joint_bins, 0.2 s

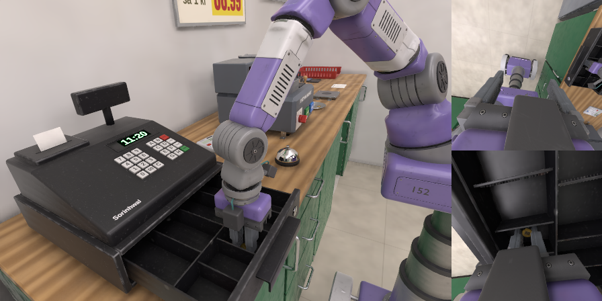R joints 18 39 -17 96 -11 37 -22, 430 -412 915, 0 0 -100, 0 -100 0, 20. L joints -39 34 -1 74 -15 85 41, 426 -52 1231, 0 0 -100, 0 -100 0, 94. Torso joints 289. Camera 755 -228 1306, -76 -49 -43, -52 85 -7

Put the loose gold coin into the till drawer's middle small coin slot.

128 128 128 128 128 128 128 96 128 128 128 128 128 128 128 255 128
